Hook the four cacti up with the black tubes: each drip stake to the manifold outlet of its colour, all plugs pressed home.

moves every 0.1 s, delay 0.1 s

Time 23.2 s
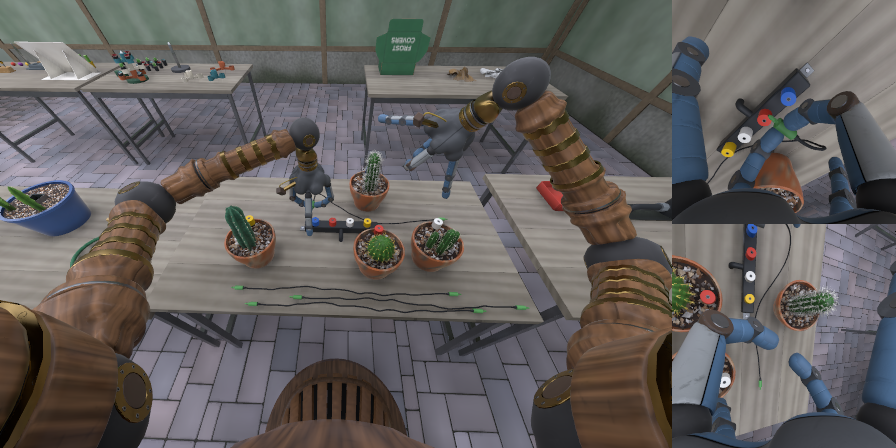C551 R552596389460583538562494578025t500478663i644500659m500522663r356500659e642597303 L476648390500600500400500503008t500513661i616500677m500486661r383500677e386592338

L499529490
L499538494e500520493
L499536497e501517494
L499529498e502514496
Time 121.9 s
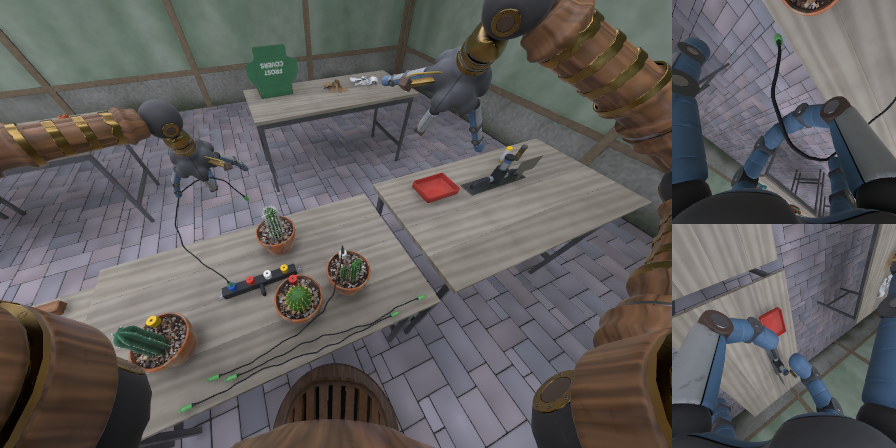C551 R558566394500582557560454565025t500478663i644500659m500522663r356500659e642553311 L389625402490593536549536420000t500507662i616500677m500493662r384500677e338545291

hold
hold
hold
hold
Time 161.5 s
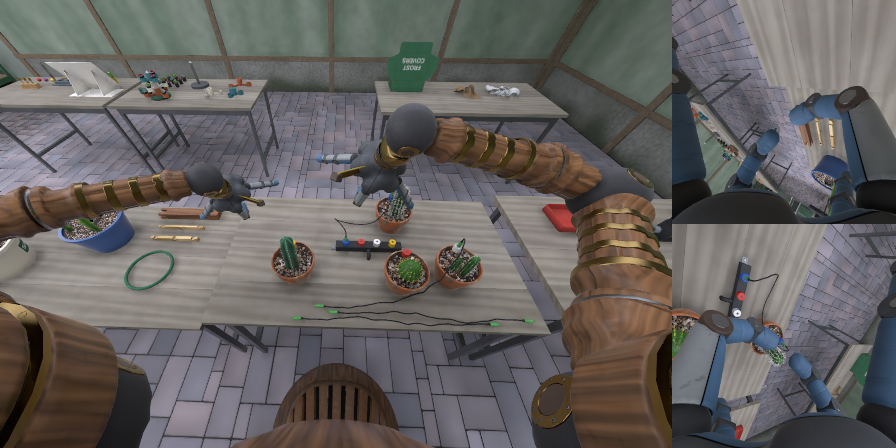C551 R513610370485585550540459582025t500478663i644500659m500522663r356500659e623577329 L409645398489581557545555430025t500522663i644500659m500477663r360500663e337567293

R466544464494491497500e472519515
R470544462492492496500e468518515
R473544461490493495500
R476545460489494494500
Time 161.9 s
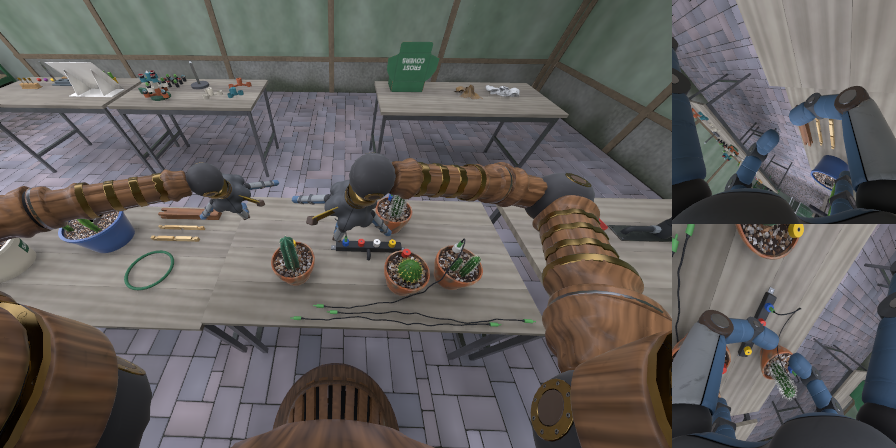C551 R498630354484591539527466590025t500478663i644500659m500522663r356500659e610585336 L409645398489581557545555430025t500522663i644500659m500477663r360500663e337567293

R478546459487495493500e464523511
R481548461487496492500e466522509
R483550463487496493500e469525505
R486554467487495494500e475529500
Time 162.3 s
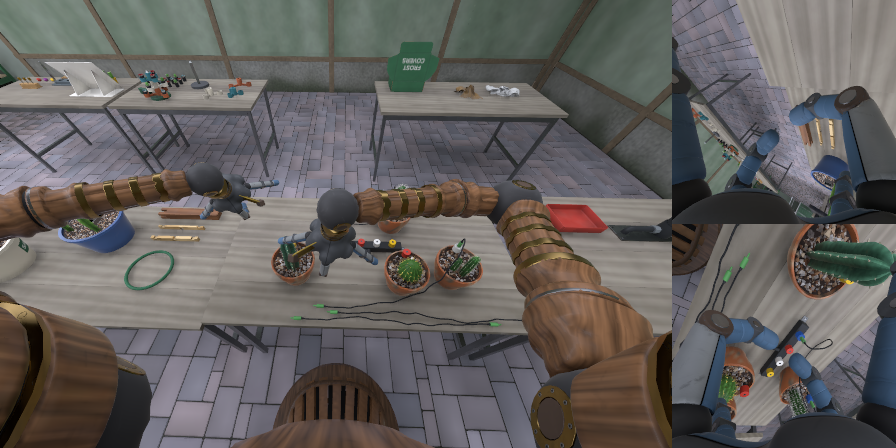C551 R489651337493598521517481597025t500478663i644500659m500522663r356500659e594595340 L409646398489581557545555430025t500522663i644500659m500477663r360500663e337567293

R490557473488495495500e481531495
R493561480490496496500e488531492
R496563486493496498500e493530489
R498560492495497500500e497527488
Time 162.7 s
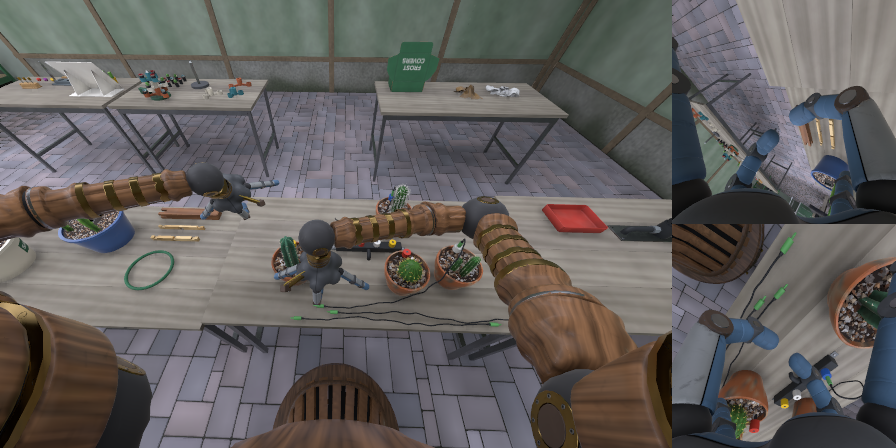C551 R485678326500600504510496599025t500478663i644500659m500522663r356500659e588609337 L409645398489581557545555430025t500522663i644500659m500477663r360500663e338567293

R500553496497498500500e499523489
R501538499e500517492
R500522499500499501500e501510495
R501510499
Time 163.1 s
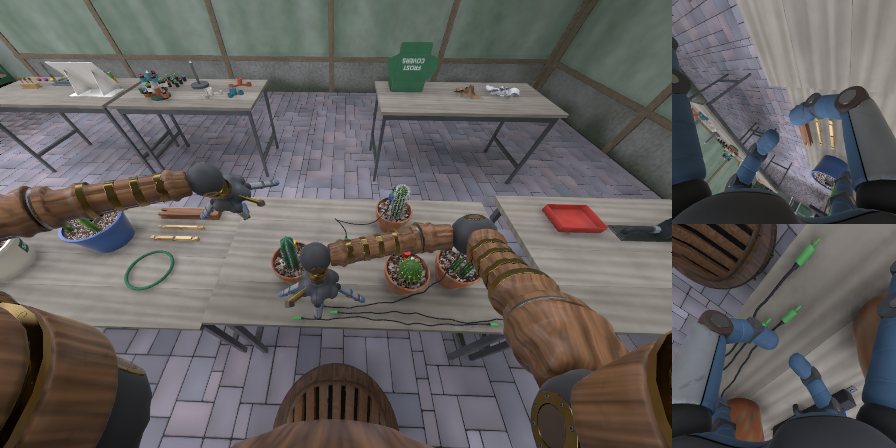C551 R484698324501600500507500600025t500478663i644500659m500522663r356500659e587616333 L409645398489581557545555430025t500522663i644500659m500477663r360500663e338567293

R501502499
hold
hold
R499503500500501500500
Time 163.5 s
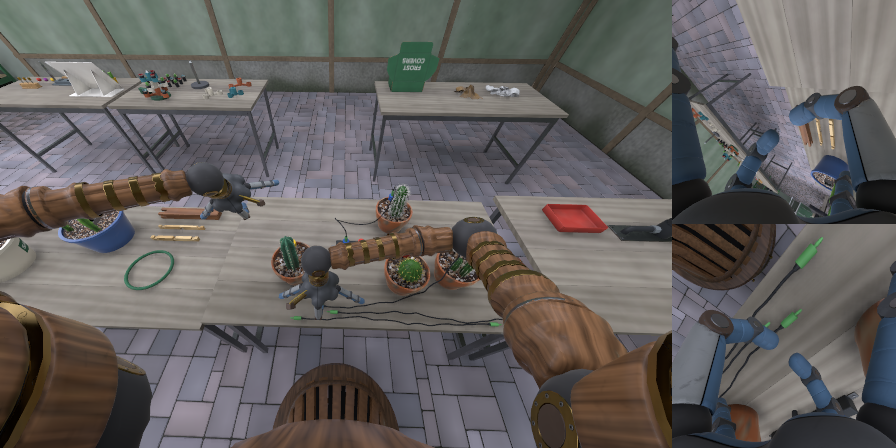C551 R484700324500600500507500600025t500478663i644500659m500522663r356500659e587617333 L409645398489581557545555430025t500522663i644500659m500477663r360500663e338567293

R497509501
R495519501500501500500
R494527501
R496531500500501501500e492512494
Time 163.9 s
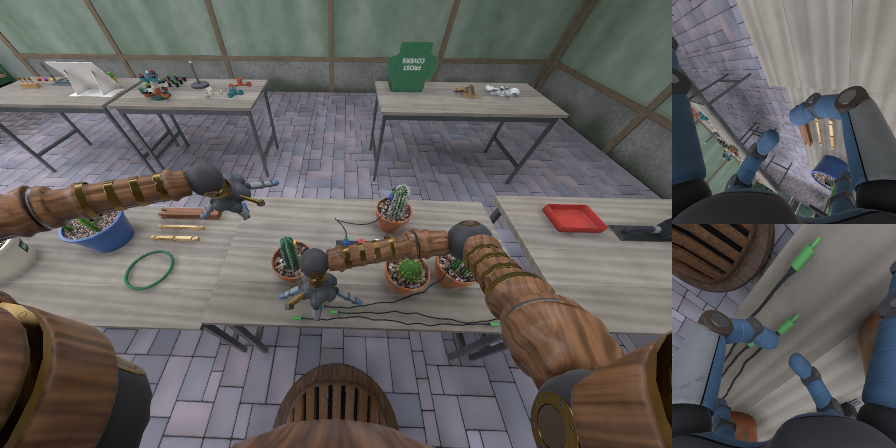C551 R482708325501600500508500600025t500478663i644500659m500522663r356500659e584621331 L409645398489581557545555430025t500522663i644500659m500477663r360500663e338567293

R498531499e495511494
R500524500
R501515499
R501508499501500500500
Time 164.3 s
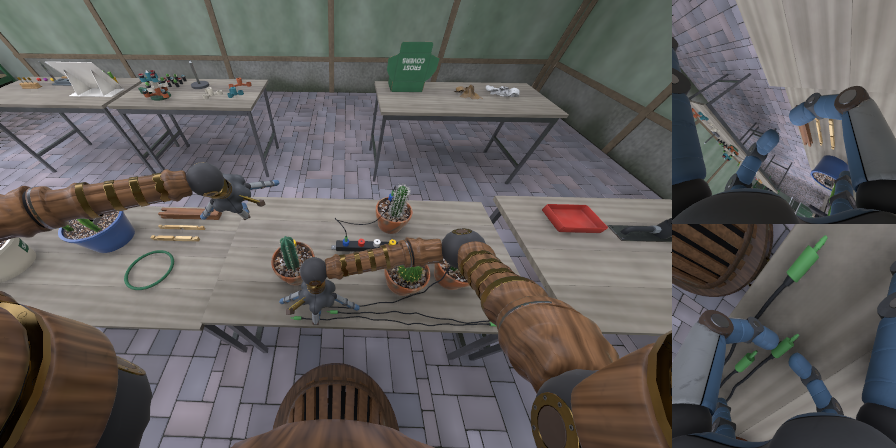C551 R481719325500600499509501600025t500478663i644500659m500522663r356500659e583625329 L409645398489581557545555430025t500522663i644500659m500477663r360500663e338567293

R501504499
hold
hold
R501500499t500503500i502500498m500497500r498500498
R501501499t500505500m500495500
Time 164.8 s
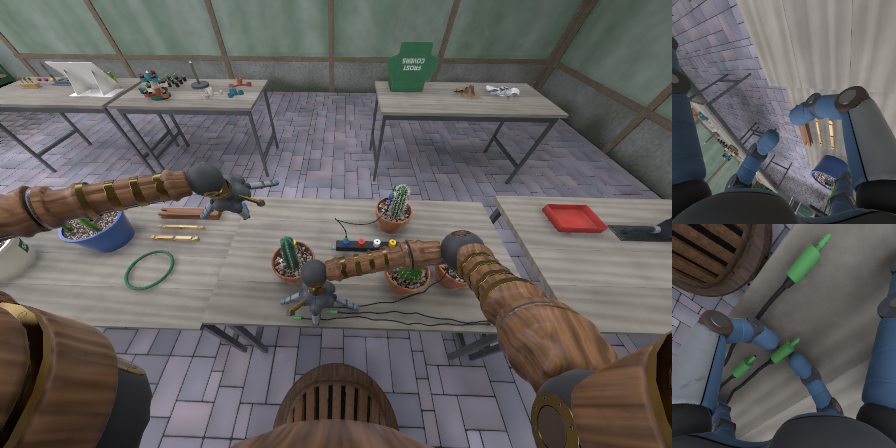C551 R481720325500600500509500600024t500478663i644500659m500522663r356500659e583625329 L409645398489581557545555430025t500522663i644500659m500477663r360500663e338567293

hold
Rt500504500m500496500
Rt500504501m500496501
Rt500504501m500496501
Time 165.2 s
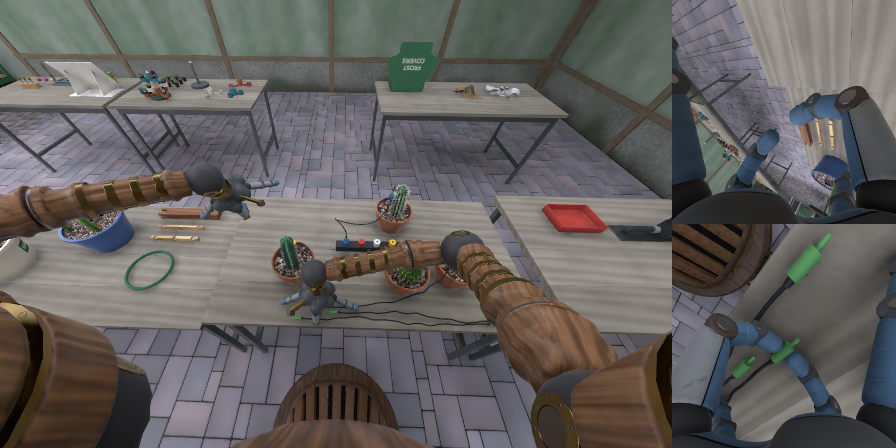C551 R481720325500600500509500600012t500484662i643500660m500516662r357500660e583626329 L409645398489581557545555430025t500522663i644500659m500477663r360500663e338567293

Rt500501500m500499499
Rt500502497i499500500m500495495r501500500
Rt500505495i496500504m500490492r504500504
Rt500506495i493500506r507500506
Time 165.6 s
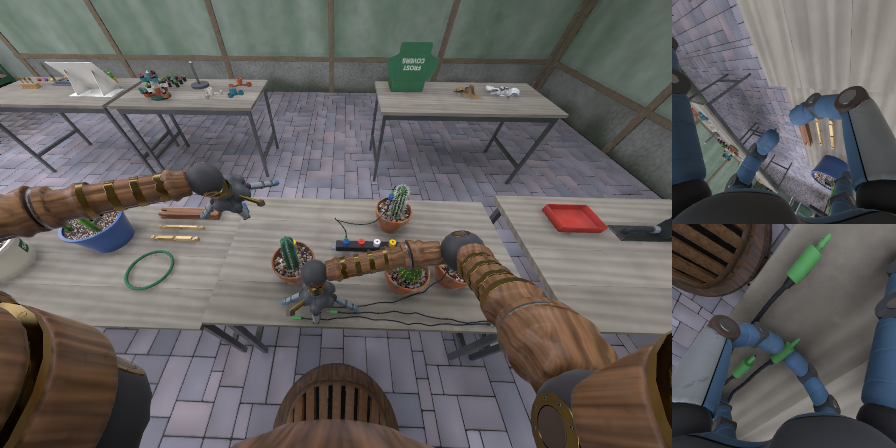C551 R481720325500600500509500600009t500486661i640500663m500514661r360500663e583626329 L409645398489581557545555430025t500522663i644500659m500477663r360500663e338567293

Ri492500506m500490494r508500506
Rt500506496i491500506r509500506
Ri491500506r509500506
R501498499i492500506r508500506
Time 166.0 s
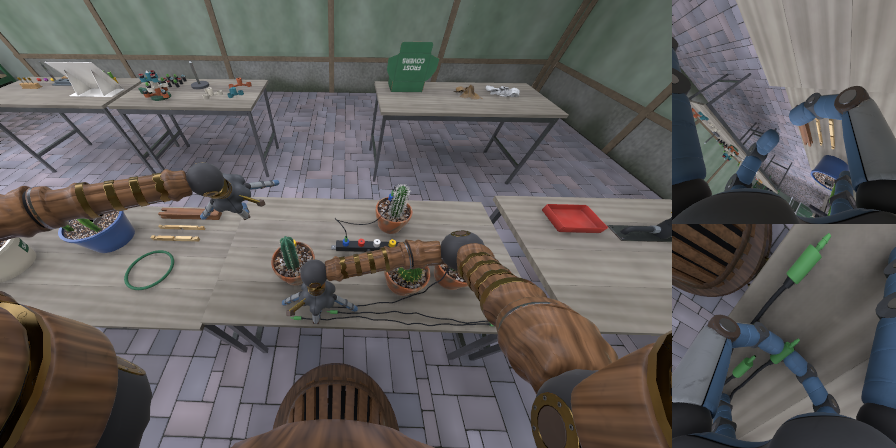C551 R481720325500600500509500600008t500486662i637500665m500514661r363500665e583626329 L409645398489581557545555430025t500522663i644500659m500477663r360500663e338567293

R501495499i492500505r508500506
R501488499i492500505r508500505
R501479499500501500500i494500504r506500504e502491505
R503466500500502500500i492500505r505500503e505485508
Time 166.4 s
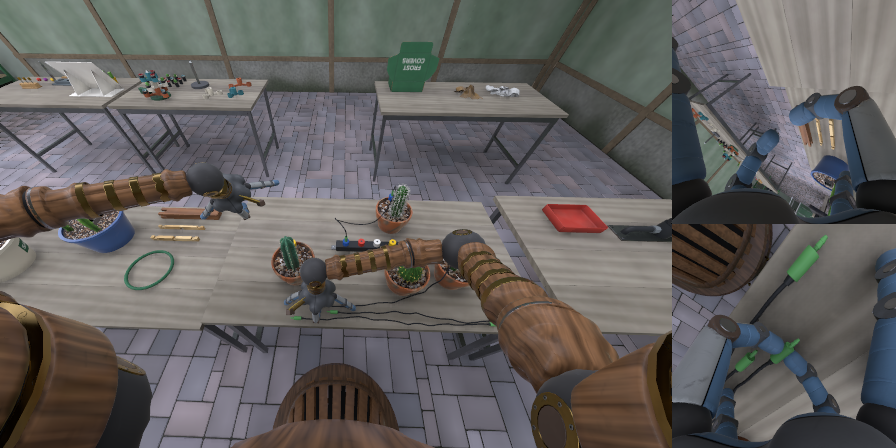C551 R481715325500600500509500600008t500486662i628500671m500514661r372500671e583624330 L409645398489581557545555430025t500522663i644500659m500477663r360500663e338567293

R508455500500503500500i492500504r506500504e510483508
R517449501500506500500i496500502r505500503e519481506
R526448502500507500500i497500501e528479503
R538453503500508500500t500507496i496500502e537479498
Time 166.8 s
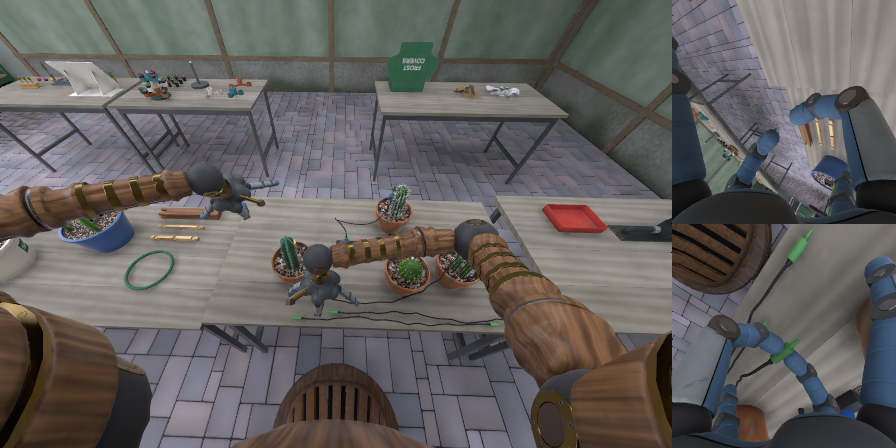C551 R488694326499600501517499599008t500486662i622500675m500514661r377500674e592615332 L409645398489581557545555430025t500522663i644500659m500477663r360500663e338567293

R546460504499508500500e545481491
R552467505499508499500e549481486
R556472505499508499500e551481480
R558476506499508499500e553481475
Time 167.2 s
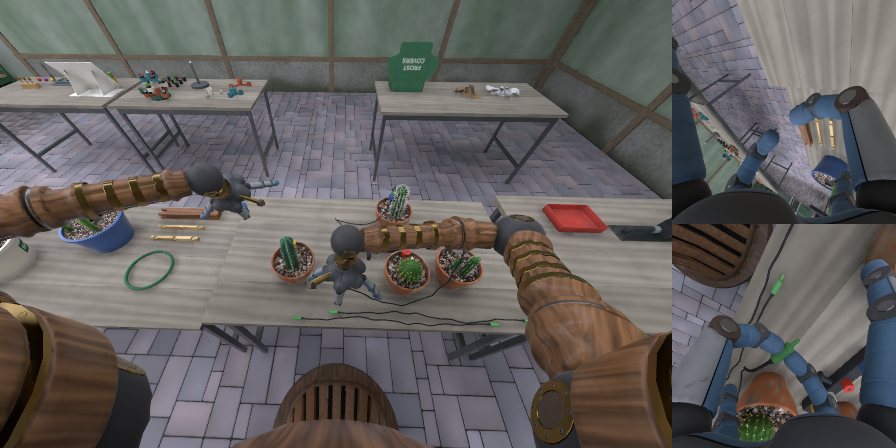C551 R509679328499600500529500596008t500486662i618500677m500514661r377500675e614607325 L409645398489581557545555430025t500522663i644500659m500477663r360500663e337567293

R559478507500508499500e553480470
R559480507500508499500e551481466
R559481507500509499500e548480463
R559481509500510499500e546480460
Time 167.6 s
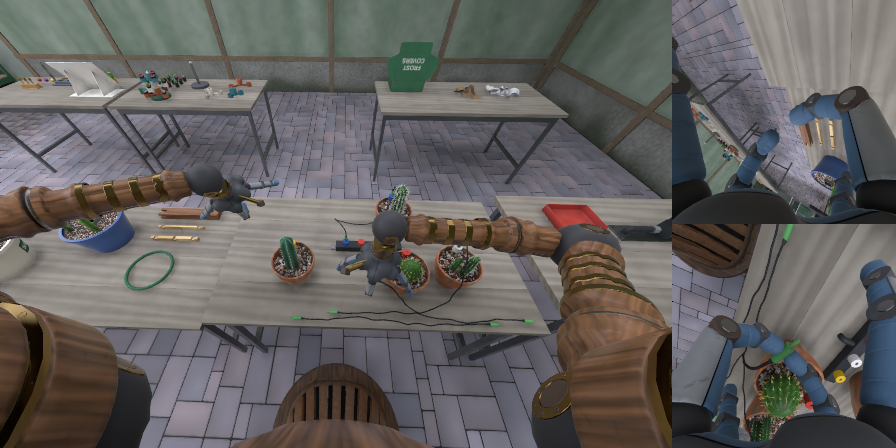C551 R534670332499600501540500591008t500486662i618500677m500514661r377500675e637599310 L409645398489581557545555430025t500522663i644500659m500477663r360500663e337567293

R559481510500511499500e542480458
R558481512500512499500e537481458
R556480514500514500500e530482460
R547479517500518500500e521486469
